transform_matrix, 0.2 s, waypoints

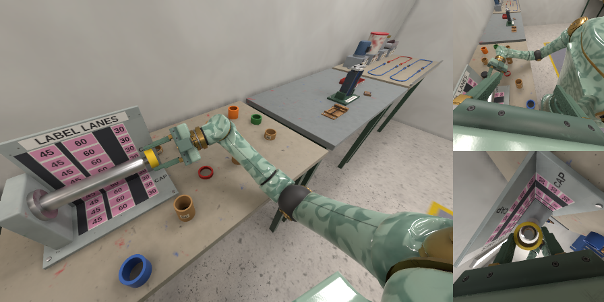R 556 30 122, 1 98 -19, -63 -14 -77, 52. L 329 171 366, 11 -85 -52, -98 0 -21, 110. Base. Camera 180 -32 449, 67 -29 -68, -40 -92 0
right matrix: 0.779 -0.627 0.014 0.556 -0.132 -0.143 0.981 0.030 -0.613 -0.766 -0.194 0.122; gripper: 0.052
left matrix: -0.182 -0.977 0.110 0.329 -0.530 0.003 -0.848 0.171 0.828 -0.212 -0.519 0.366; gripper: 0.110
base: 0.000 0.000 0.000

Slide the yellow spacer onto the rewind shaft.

right matrix: 0.779 -0.627 0.014 0.546 -0.133 -0.143 0.981 0.068 -0.613 -0.765 -0.195 0.123; gripper: 0.041
left matrix: -0.182 -0.977 0.110 0.330 -0.531 0.003 -0.848 0.170 0.828 -0.212 -0.519 0.366
